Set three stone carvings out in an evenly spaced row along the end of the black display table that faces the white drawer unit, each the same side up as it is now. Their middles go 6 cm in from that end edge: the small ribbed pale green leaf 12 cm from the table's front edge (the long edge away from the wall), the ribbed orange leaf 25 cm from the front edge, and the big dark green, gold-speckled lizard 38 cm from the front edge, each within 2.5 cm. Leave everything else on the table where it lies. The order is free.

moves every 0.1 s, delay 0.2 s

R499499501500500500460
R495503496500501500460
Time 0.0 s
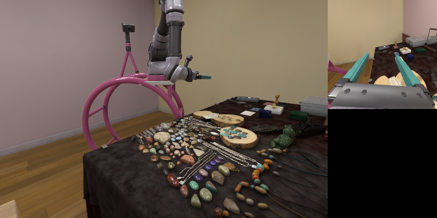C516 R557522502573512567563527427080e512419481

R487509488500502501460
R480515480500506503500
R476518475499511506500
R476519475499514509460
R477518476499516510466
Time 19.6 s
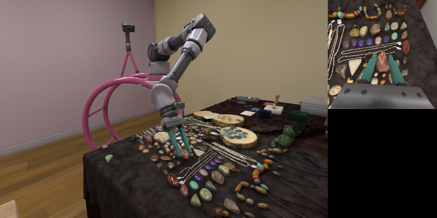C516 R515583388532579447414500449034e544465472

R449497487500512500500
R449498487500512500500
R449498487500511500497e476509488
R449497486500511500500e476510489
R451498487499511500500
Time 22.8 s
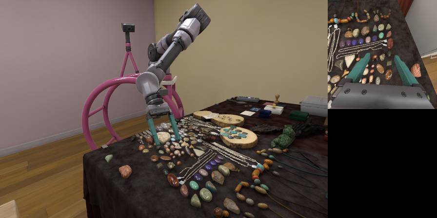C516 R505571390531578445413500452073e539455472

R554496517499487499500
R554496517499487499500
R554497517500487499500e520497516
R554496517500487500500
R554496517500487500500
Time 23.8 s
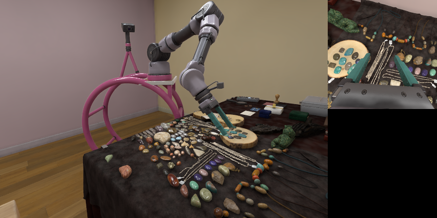C516 R564569407554576465445501416073e559448489

R554495518499487500500
R553496518499487500500
R553496517500487499500
R553498517500487499500
R553499517500488499500
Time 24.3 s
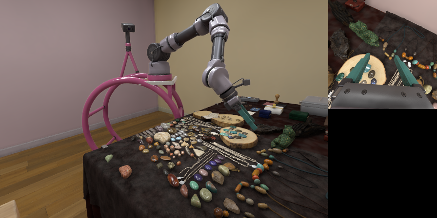C516 R594567415561576478466500406073e567449497

R552500517500490499500e515514511
R546502515499493500500
R540503513499495500500
R529503510
R519502507
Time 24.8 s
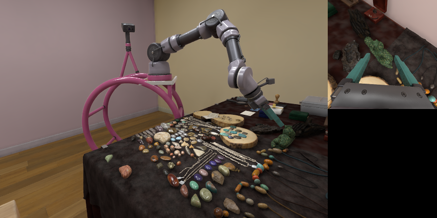C516 R622568423565576491485500401073e574455502

R508500503
hold
hold
R499498501
R500499501
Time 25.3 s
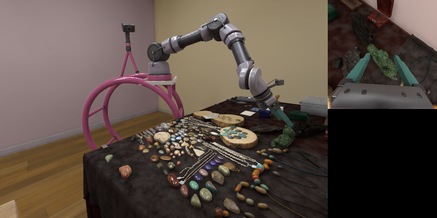C516 R631570426565575492488500401073e577458504

R503506501
R505513501
R506517500
R506517500
R506515500
R505511500
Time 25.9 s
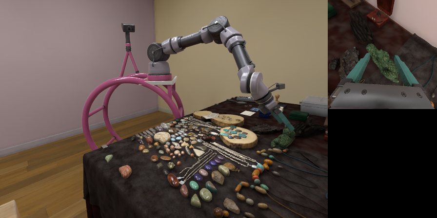C516 R633575426565575492488500401073e577463503

R503508500
R502505501
hold
R499499501
hold
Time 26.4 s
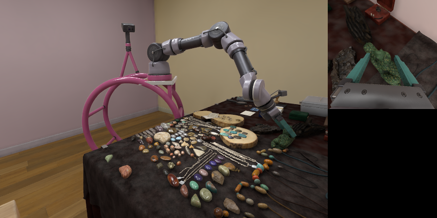C516 R636582426565575492487500401073e578469502

R499498500500500500460
R499498501500500500460
R499498501500500500460
hold
R500498501500500500460
R500498501500500500490
